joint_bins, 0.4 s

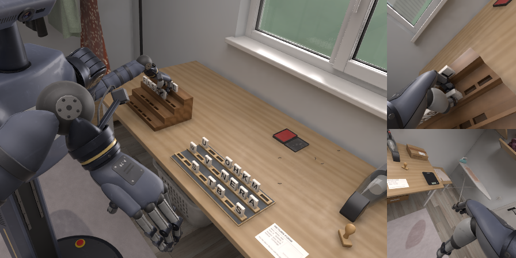R joints 102 50 -68 112 76 -98 58, 513 -203 1225, 0 0 -100, 100 0 0, 96, tips 15 -12 123, 21 106 124, 4 106 125, -13 107 122, -28 104 102. L joints -38 27 79 95 40 -67 -1, 89 764 884, -6 9 -99, -49 -87 -5, 7, tips 15 -36 124, 24 -57 125, 6 -58 125, -10 -43 56, -22 -42 51. Torso joints 720. Base. Camera 680 -490 1646, -26 78 -58, 93 36 8

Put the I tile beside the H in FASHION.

128 128 128 128 128 128 128 255 128 128 128 128 128 128 128 128 128 128 128 128 128 128 128 130 129 135 113 151 130 117 0 128 128 128 128 128 128 128 128 128 128 128 128 128 128 128 128 128 128 128
